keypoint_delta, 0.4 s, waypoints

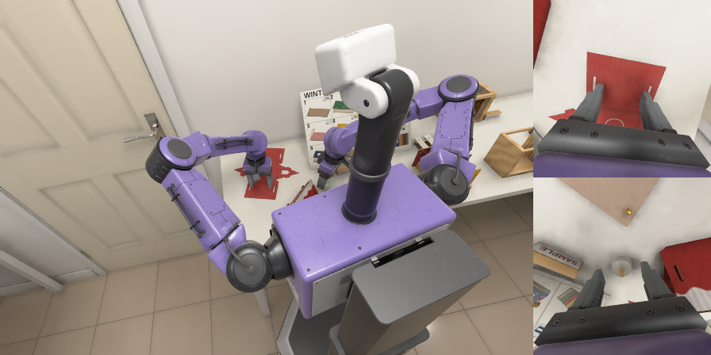R 133 793 683, -14 99 10, -59 0 -81, 62. L -109 804 696, 0 100 0, -99 0 17, 62. Base. Camera 829, -8 74 67, 99 11 0

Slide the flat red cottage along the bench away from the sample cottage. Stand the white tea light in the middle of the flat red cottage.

R500517499500499501501499501 L500514500500500500500499500 B500500500
